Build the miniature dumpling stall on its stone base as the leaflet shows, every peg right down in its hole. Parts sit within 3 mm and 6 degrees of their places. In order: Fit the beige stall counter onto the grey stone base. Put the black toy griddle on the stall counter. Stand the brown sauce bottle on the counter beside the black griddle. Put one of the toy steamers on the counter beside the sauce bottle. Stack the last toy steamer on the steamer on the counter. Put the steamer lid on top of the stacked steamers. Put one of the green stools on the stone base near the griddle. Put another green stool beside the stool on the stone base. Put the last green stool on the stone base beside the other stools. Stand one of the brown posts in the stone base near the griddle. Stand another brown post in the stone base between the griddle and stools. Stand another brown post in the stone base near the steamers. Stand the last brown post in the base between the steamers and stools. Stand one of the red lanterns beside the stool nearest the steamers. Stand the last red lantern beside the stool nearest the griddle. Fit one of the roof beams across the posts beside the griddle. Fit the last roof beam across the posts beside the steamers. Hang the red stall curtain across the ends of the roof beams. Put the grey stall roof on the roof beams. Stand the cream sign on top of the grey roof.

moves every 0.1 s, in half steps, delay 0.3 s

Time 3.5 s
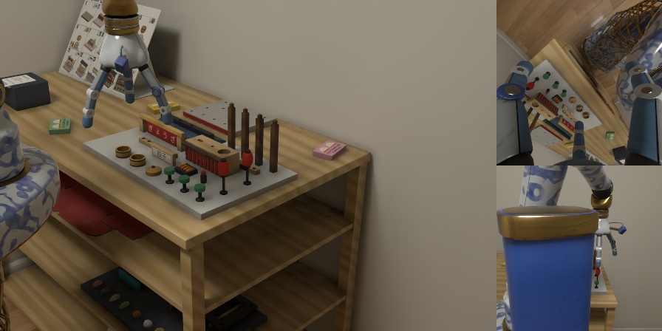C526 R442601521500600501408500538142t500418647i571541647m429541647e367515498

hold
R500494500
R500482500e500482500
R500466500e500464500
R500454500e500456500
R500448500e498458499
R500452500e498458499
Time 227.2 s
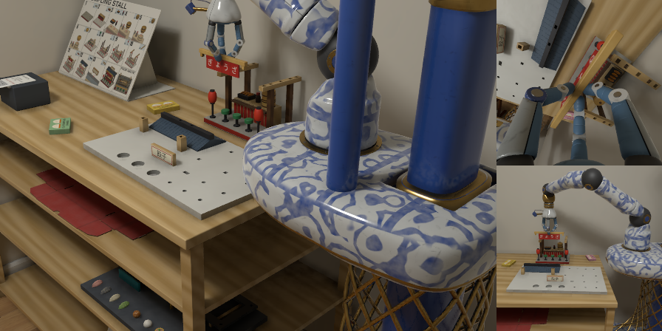C526 R488607646499600501574500567013t500484646i512508645m488507646e483529566

R512544506
R504532500
R503516499
R500504500
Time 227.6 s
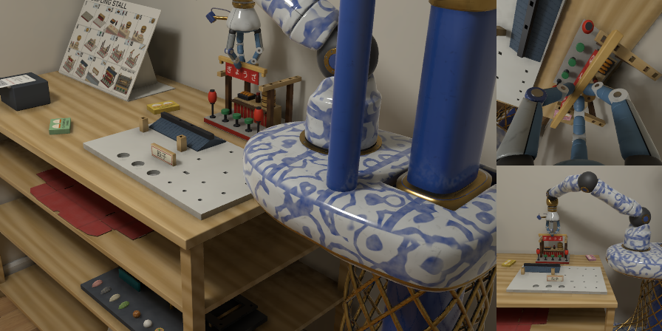C526 R496615651500600501574500567013t500484646i512508645m488507646e485532572

hold
hold
hold
R498500499503498499500
R498502499505496498500
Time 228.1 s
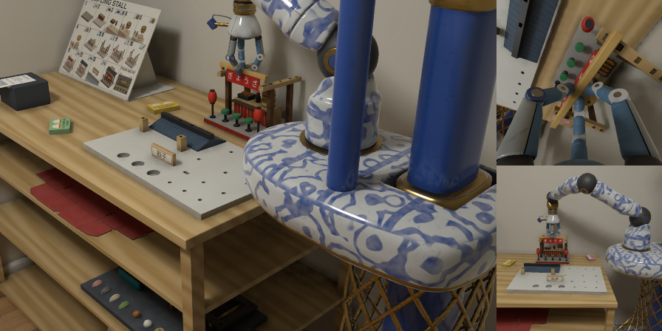C526 R496618651500600502574499567013t500484646i512508645m488507646e485534572

R499504497
R501508498
R500512500
R500512500
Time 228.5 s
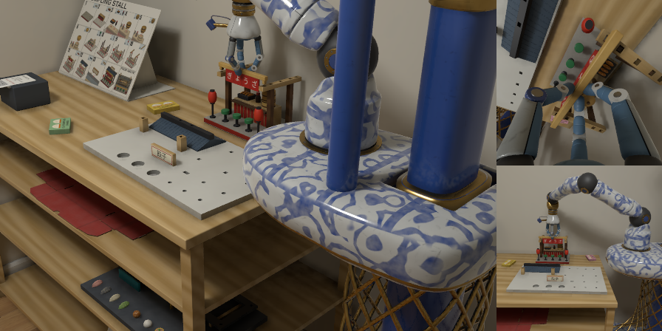C526 R496618651500600504573497568013t500484646i512508645m488507646e484533571

R500510500
R500508500
hold
R500502500
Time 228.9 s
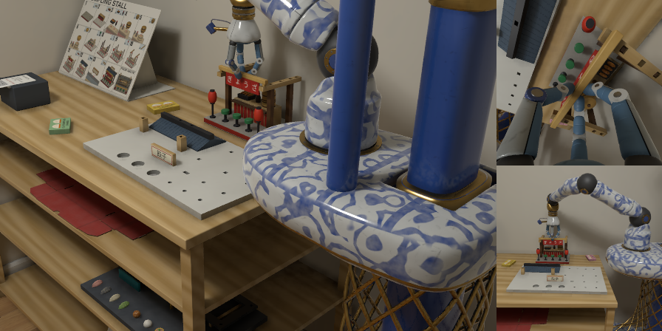C526 R496621651501600504573497568013t500484646i512508645m488507646e484534571

hold
hold
Rt500501501i501500501m499500501
Rt500500501i501500500m500500501
